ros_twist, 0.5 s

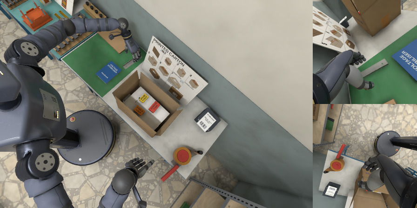R 448 -348 1172, 79 21 -57, -55 -15 -82, 42, tips 15 18 124, 21 75 125, 4 75 125, -12 76 122, -28 78 109. L 549 352 911, -7 -3 -100, -43 90 0, 74, tips 15 -2 124, 21 -91 125, 4 -92 125, -12 -92 121, -28 -93 108. Base. Camera 402 -284 1969, 20 23 -95, 95 -29 13

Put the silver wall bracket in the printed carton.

right_twist: {linear: {x: 0.000, y: 0.000, z: 0.000}, angular: {x: 0.00, y: 0.00, z: 0.00}}
right_gripper: {position: 0.042}
right_thumb: {thumb_x: 0.000, thumb_y: 0.000, thumb_z: 0.000}
right_index: {index_x: 0.000, index_y: 0.000, index_z: 0.000}
right_middle: {middle_x: 0.000, middle_y: 0.000, middle_z: 0.000}
right_ring: {ring_x: 0.000, ring_y: 0.000, ring_z: 0.000}
right_little: {little_x: 0.000, little_y: 0.000, little_z: 0.000}
left_twist: {linear: {x: 0.000, y: 0.001, z: -0.025}, angular: {x: 0.00, y: 0.00, z: 0.00}}
left_gripper: {position: 0.070}
left_thumb: {thumb_x: 0.000, thumb_y: -0.008, thumb_z: 0.000}
left_index: {index_x: 0.000, index_y: 0.008, index_z: 0.000}
left_middle: {middle_x: 0.000, middle_y: 0.008, middle_z: 0.000}
left_ring: {ring_x: 0.000, ring_y: 0.008, ring_z: 0.000}
left_little: {little_x: 0.001, little_y: 0.012, little_z: 0.001}
cmd_vel: {linear: {x: 0.000, y: 0.000}, angular: {z: 0.000}}
